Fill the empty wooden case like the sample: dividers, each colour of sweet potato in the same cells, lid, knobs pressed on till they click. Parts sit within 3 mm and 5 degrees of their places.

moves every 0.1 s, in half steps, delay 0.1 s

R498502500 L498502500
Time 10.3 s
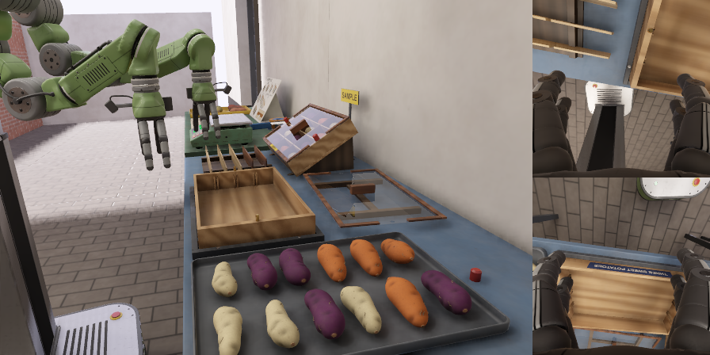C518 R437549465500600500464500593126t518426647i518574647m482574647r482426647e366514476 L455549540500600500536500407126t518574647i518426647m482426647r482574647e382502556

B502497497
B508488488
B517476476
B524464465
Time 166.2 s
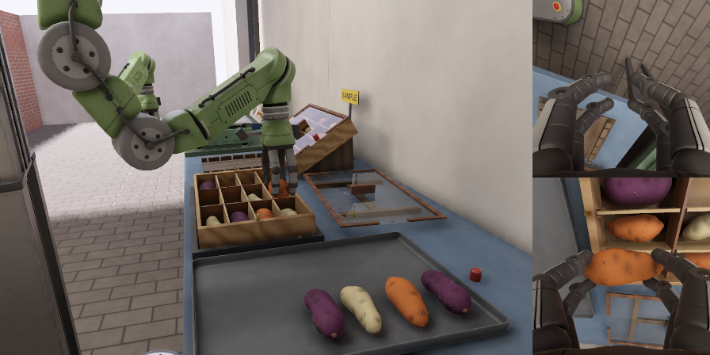C518 R507566454502600494480507598066t519460647i518543646m482536646r482460646e446531419 L394560598500600500445500583018t519517646i518483646m482483646r482516647e389521524

R396504561506500503500
R398504561504500502500
R398504563506500503500
R398506563i501481498m501488498r501517498
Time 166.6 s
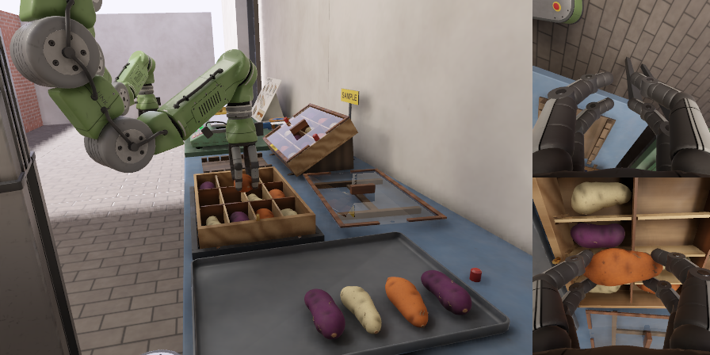C518 R486566467502600497480504598066t519460647i518543646m482536646r482460646e437531416 L393560598500600500445500583018t519517646i518483646m482483646r482516647e389521524

R402510559506498503500
R411512552i501481498m501488498r501517498
R434518538504500502500i501481498m501488498r501516498
R460522522i501481498m501488498r501516498
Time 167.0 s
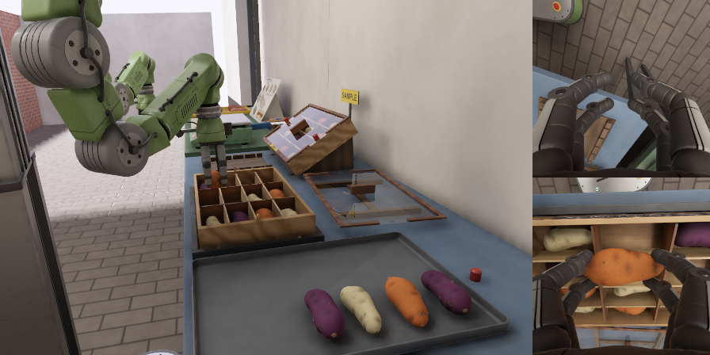C518 R467567479502600499479501598066t519461647i518543646m482536646r482460646e435533415 L393560598500600500445500583018t519517646i518483646m482483646r482516647e389521524

R483518511i501481498m501488498r501516498
R494508503i501481498m501488498r501516498
Rt499510499i502481498m502488498r502516498
Ri502481498m502488498r502516498
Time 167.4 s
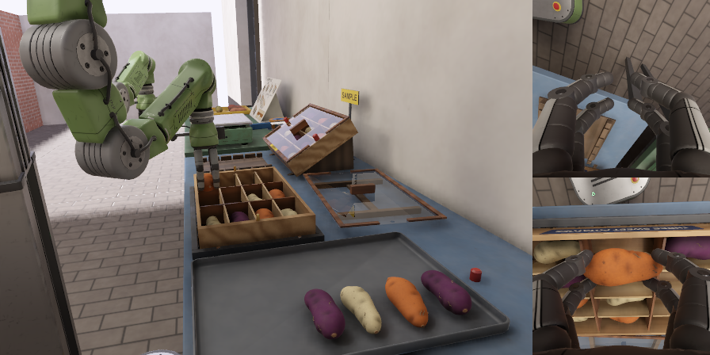C518 R464570481501600500480500598066t519461647i518543646m482536646r482460646e434534415 L393560598500600500445500583018t519517646i518483646m482483646r482516647e389521524

R500506498i502481498m502488498r502516498
R500524498500500502500i502481497m502488498r502516497
R500546498i502481497m502488498r502516497
R500560500i502481498m502488499r502516498
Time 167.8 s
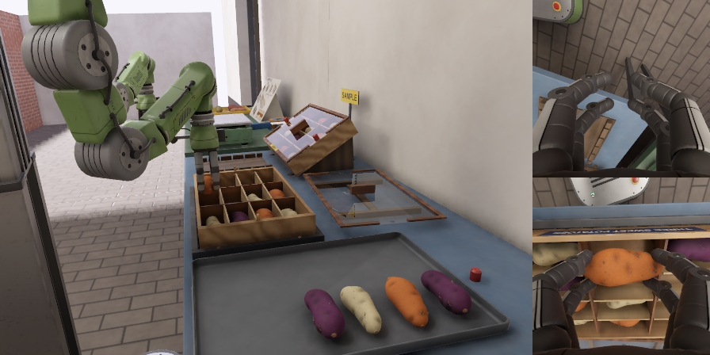C518 R464574481500600500480500598066t519461647i518543646m482536646r482460646e434535414 L393560598501600500445500583018t519517646i518483646m482483646r482516647e389521524

R500560500i502481497m502488498r502516498
R500550500502500500500i502481497m502488498r502516498
R500536498t499508499i501486499m501491499r501512499
R498518498t500503500i500495500m500497500r500504500
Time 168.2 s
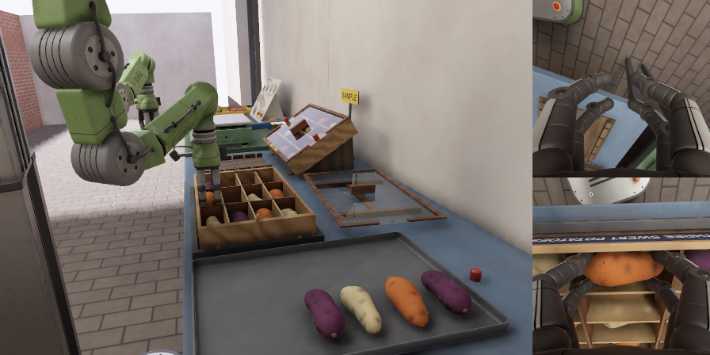C518 R464584481500600500480500598066t519461647i518543646m482536646r482460646e433536413 L393560598501600500445500583018t519517646i518483646m482483646r482516647e389521524

Rt500499500i500501500m500501500r500499500
R500498498t500499500i500501500m500501500r500499500
R500494498t500498500i500502500m500502500r500498500
R500490498t500498500i500502500m500502500r500497500
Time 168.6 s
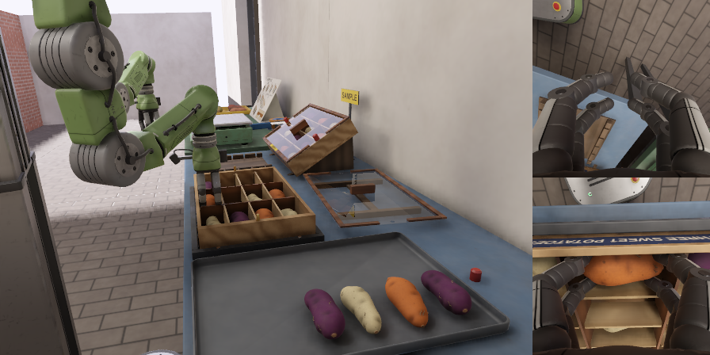C518 R464584481500600501480499598070t519459647i518545646m482538647r482459646e433536412 L393560598501600500445500583018t519517646i518483646m482483646r482516647e389521524

R500490498t500496500i500503500m500504500r500496500
Ri500503500m500504500r500496500
Ri500501500m500506500r500499500
Ri500498500
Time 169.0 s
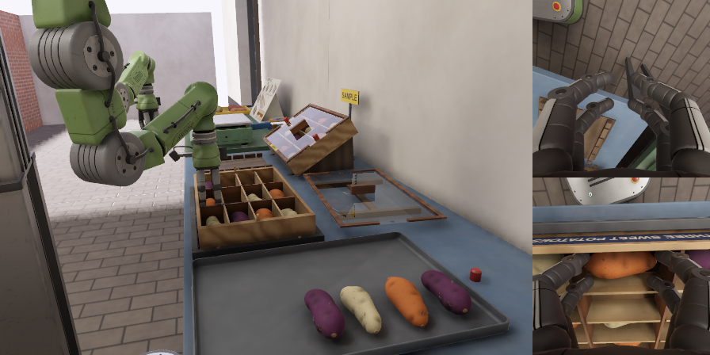C518 R464583481500600501480499598077t519455647i518548647m482541647r482455646e433536412 L393560598501600500445500583018t519517646i518483646m482483646r482516647e389521524

Rt499500500i500497500m500503500
hold
hold
hold
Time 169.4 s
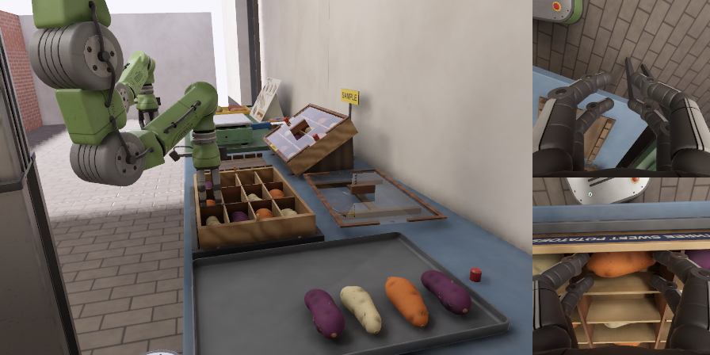C518 R464583481500600500480499598075t518455647i518546647m482545647r482455646e433536412 L393560598501600500445500583018t519517646i518483646m482483646r482516647e389521524

R498484500
R500466498t500497500i500502500m500503500r500497500
R507452493t500491500i500508500m500509500r500492500
R520446482t500489500i500511500m500512500r500488500
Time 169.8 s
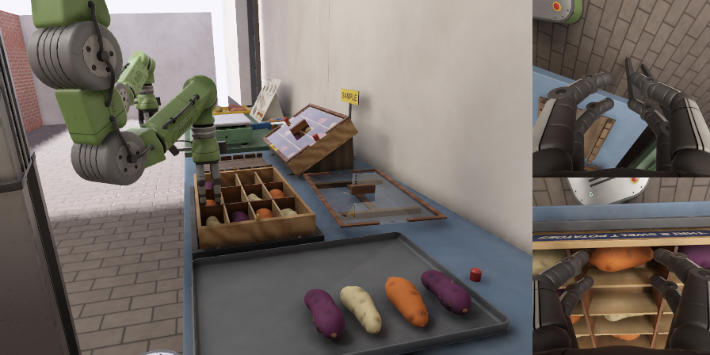C518 R464578481500600501480499598077t518453647i518546647m482546647r482454646e433536413 L393560598501600500445500583018t519517646i518483646m482483646r482516647e389521524

R542454462r500491500
R566468442i500505500
R581486429
R587496426t500499500
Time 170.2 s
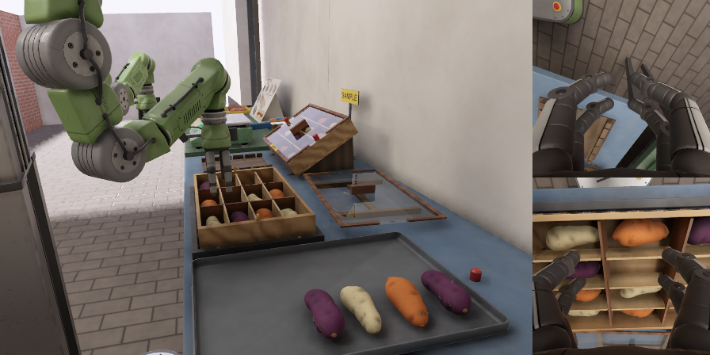C518 R474569472499600501480499598097t518444647i518556647m482557647r482444647e434534413 L393560598501600500445501583018t519517646i518483646m482483646r482516647e389521524

R587502422
R587502422
R586504419
R586504419
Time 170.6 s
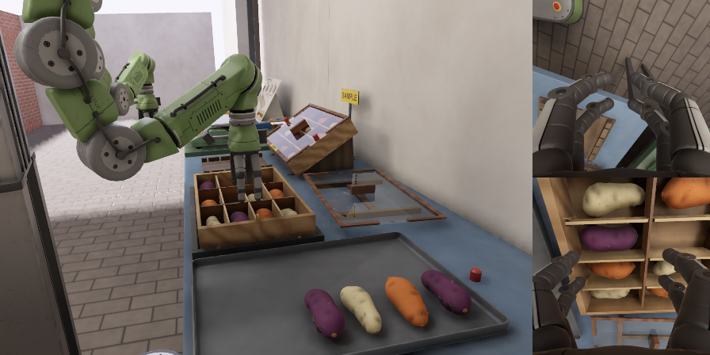C518 R492568457499600501480498598098t518443647i518557647m482557647r482444647e434533412 L393560598501600500445501583018t519517646i518483646m482483646r482516647e389521524

R580504415498502498500
R574504410
R567504404
R561504399
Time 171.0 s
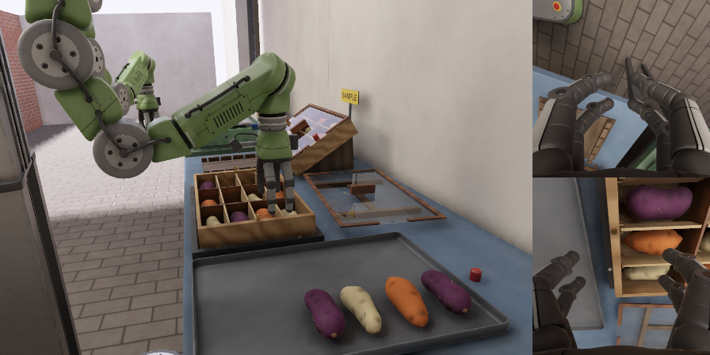C518 R509569437499600501481498598098t518443647i518557647m482557647r482444647e441532414 L393560598501600500445501583018t519517646i518483646m482483646r482516647e389521524

R552502394
R544502392
R532504388
R524504386
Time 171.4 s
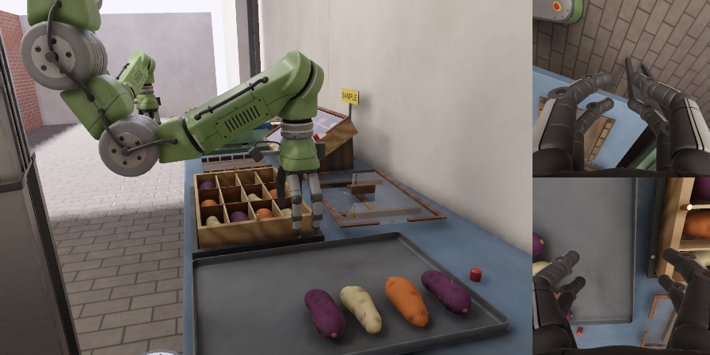C518 R518568418500600502481498598098t518443647i518557647m482557647r482444647e445531412 L393560598501600500445501583018t519517646i518483646m482483646r482516647e389521524

R517504383
R511504382498502500500
R509506382
R508510384
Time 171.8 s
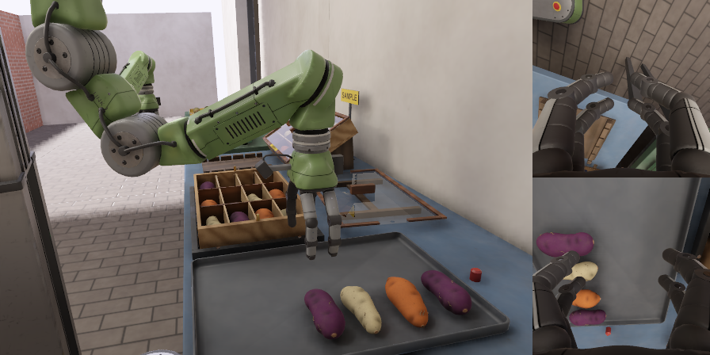C518 R521569394500600501481498598098t518443647i518557647m482557647r482444647e449530408 L393560598501600500445501583018t519517646i518483646m482483646r482516647e389521524

R506520394
R504530408
R503538442
R503538472
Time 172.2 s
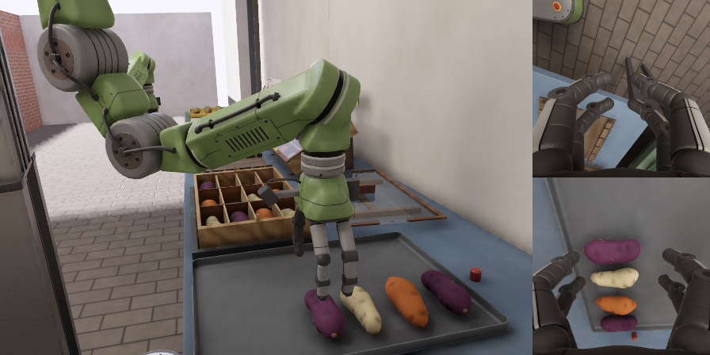C518 R523574373499600501481498598098t518443647i518557647m482557647r482443647e454529402 L394560597501600500445500583018t519517646i518483646m482483646r482516647e389521524

R501526492
hold
Re491476505
Re491474505
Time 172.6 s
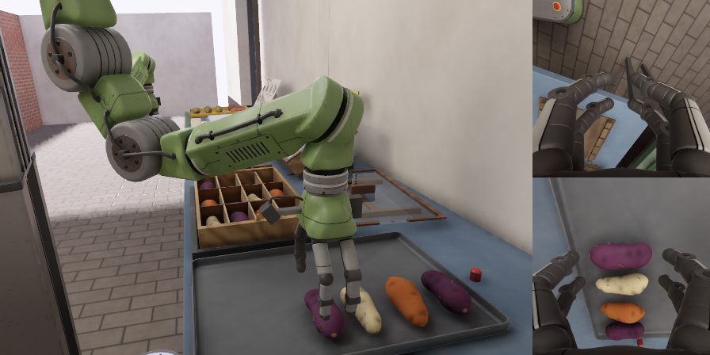C518 R523577372500600501482499598098t518443647i518557647m482557647r482443647e454530402 L394560598500600500445500583018t519517646i518483646m482483646r482516647e389521524

hold
hold
R498516500
R498530500
R498542500
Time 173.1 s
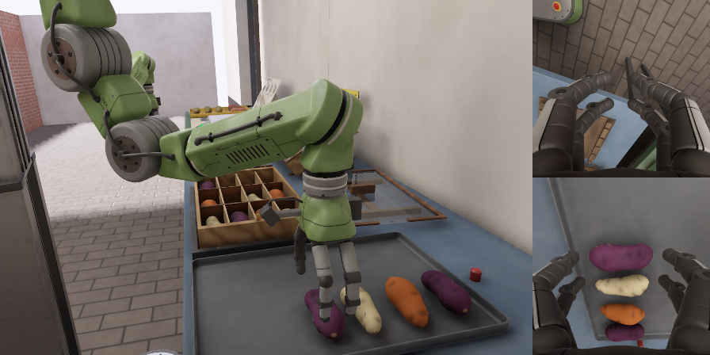C518 R523580372500600501481499598098t518443647i518557647m482557647r482443647e453531402 L393560597500600500445500583018t519517646i518483646m482483646r482516647e389521524

R498546498t500503500i500498500m500498500r500503500
R498542498t500509500i500492500m500492500r500508500
R500530500498500498500t500512500i500489500m500488500r500512500
R500516500i500488500m500488500r500512500
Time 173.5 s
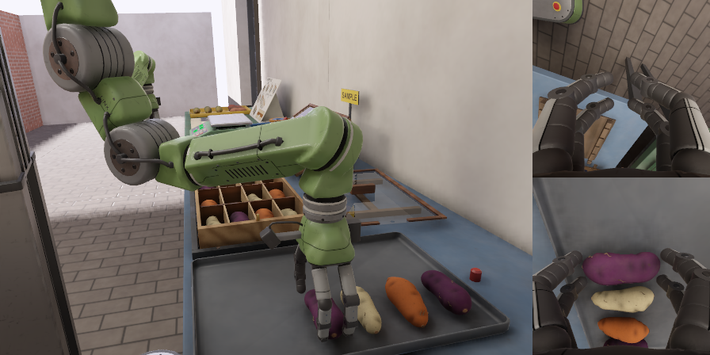C518 R523587372499600501482499598087t518449647i518552647m482552647r482448647e453532402 L394560597500600500445500583018t519517646i518483646m482483646r482516647e389521524

Rt500502500i500501500m500500499r500505500
Rt500497500i500495500m500495500r500505500
Rt500503500i500487500m500487500r500512500
Rt500508500i500480499m500480499r500518499
Ri500483499m500483499
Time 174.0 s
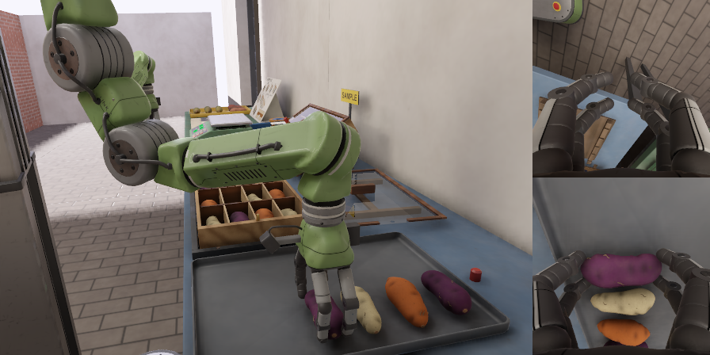C518 R523588372500600500481500598082t518451647i518548647m482548646r482452646e452532403 L393560597500600500445500583018t519517646i518483646m482483646r482516647e389521524

Rt500509500i500485499
Rm500486500
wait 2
R498486500
R498468500
R500442502
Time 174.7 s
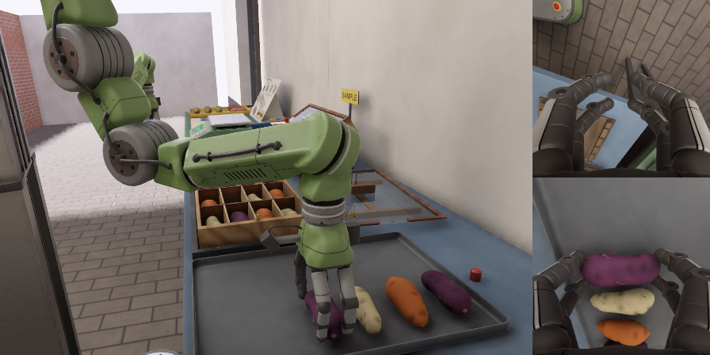C518 R522587372500600500481500598079t519451647i518546647m482546647r482453647e452532403 L394560597500600500445500583018t519517646i518483646m482483646r482516647e389521524

R499426508
R497422532
R493434558
R490452585
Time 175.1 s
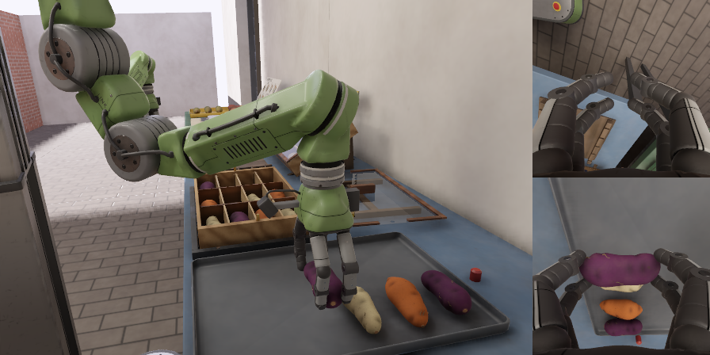C518 R522573375501600500482500598079t519451647i518546647m482546647r482454647e453530403 L394560597500600500445500583018t519517646i518483646m482483646r482516647e389521524

R491472602
R488490609e478494526
R488498609
R486500609
